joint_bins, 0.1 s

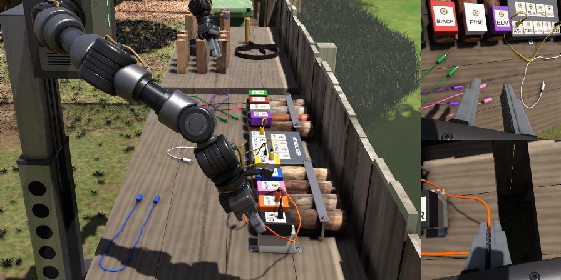R joints 88 58 -124 51 -30 24 -87, 631 -641 1035, 46 10 -88, 16 -99 -3, 3. L joints 83 79 -85 116 -58 6 -68, 476 403 1146, 34 -41 -85, -32 -90 31, 27. Torso joints 917. Base. Camera 589 -1634 1701, -6 91 -42, 100 7 0

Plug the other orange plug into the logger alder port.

126 123 127 118 129 134 127 0 128 128 128 128 128 128 128 63 128 128 128 128
